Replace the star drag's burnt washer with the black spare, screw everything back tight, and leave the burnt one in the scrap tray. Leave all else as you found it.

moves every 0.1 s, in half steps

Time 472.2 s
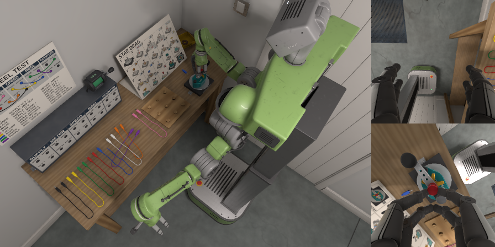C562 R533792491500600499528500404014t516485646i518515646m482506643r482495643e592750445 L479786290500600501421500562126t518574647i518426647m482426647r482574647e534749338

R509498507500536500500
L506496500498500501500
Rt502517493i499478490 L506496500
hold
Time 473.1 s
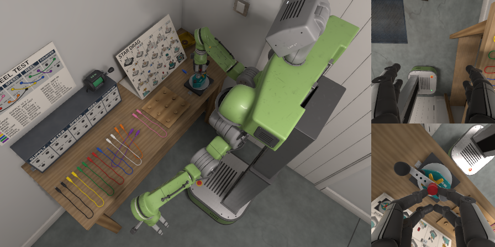C562 R533792492499600500512500401018t516483647i518517647m482507643r482493643e592750446 L479786290500600500422500562126t518574647i518426647m482426647r482574647e534749338

Rt500499500i500501499m500502500r500498500
R503502501500500500500t500497499i500503499m500504500r500496500
R500500500t501493499i500507499m500511502r500489502
Rt502494500m500512503r500487503
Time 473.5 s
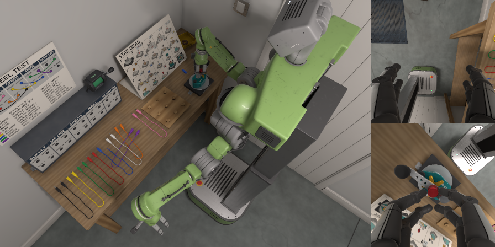C562 R534792492500600500512500401025t516479646i518520646m482511643r482489644e592750446 L479786290500600500422500562126t518574647i518426647m482426647r482574647e534749338

Rt502497500i500504500m500511502
Rm500507501r500493501
Rm500504501r500496501
hold
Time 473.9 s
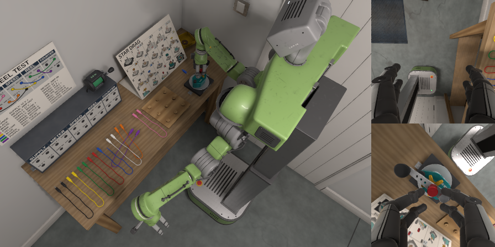C562 R534792492500600500513500401032t518476646i518524646m482522646r482478646e592750446 L479786290500600500422500562126t518574647i518426647m482426647r482574647e534749338

hold
R503488501
R502474499t500498500i500503500m500503500r500497500
R502460499
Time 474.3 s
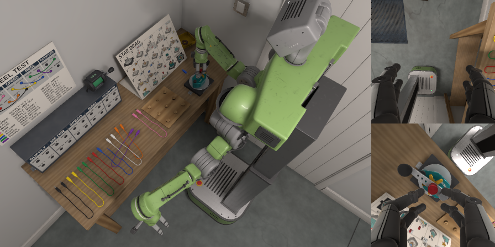C562 R534789492499600500513500401034t518475646i518525646m482524646r482476647e591749446 L479786290500600500422500562126t518574647i518426647m482426647r482574647e534749338

R502448499t500497500m500504500r500497500
R504436500t500493500i500507500m500508500r500492500
R504428500t500497500i500502500m500503500r500497500
R503426501t500493500i500507500m500507500r500493500
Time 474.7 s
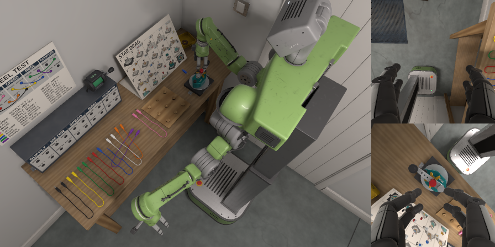C562 R534777492499600500513500401044t518470646i518530646m482530647r482470647e590741447 L479786290500600500422500562126t518574647i518426647m482426647r482574647e534749338

R503434501t500490500i500510500m500510500r500490500
R502450499t500485500i500516500m500515500r500484500
R502466499t500483500i500518500m500518500r500482500
R503480501t500486500i500515500m500515500r500485500
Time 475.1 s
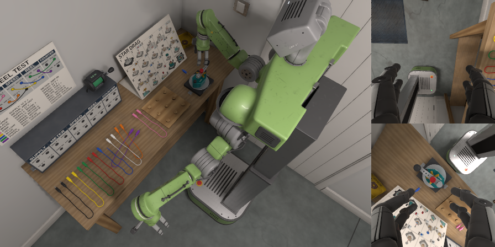C562 R534765492499600500513500401077t518453647i518546647m482546647r482454647e590732447 L479786290500600500422500562126t518574647i518426647m482426647r482574647e534749338

hold
hold
hold
hold
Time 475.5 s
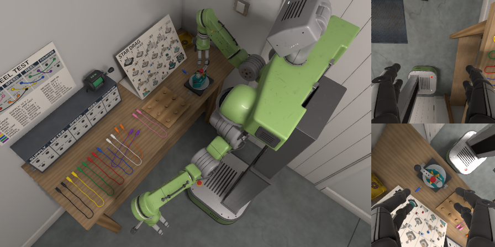C562 R534765492500600500513500401089t518447647i518553646m482553647r482448647e590731447 L479786290500600500422500562126t518574647i518426647m482426647r482574647e534749338

hold
hold
hold
hold
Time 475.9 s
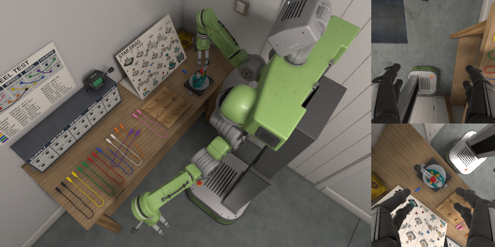C562 R534765492500600500513500401089t518447647i518553646m482553647r482447647e590731447 L479786290500600500422500562126t518574647i518426647m482426647r482574647e534749338

done
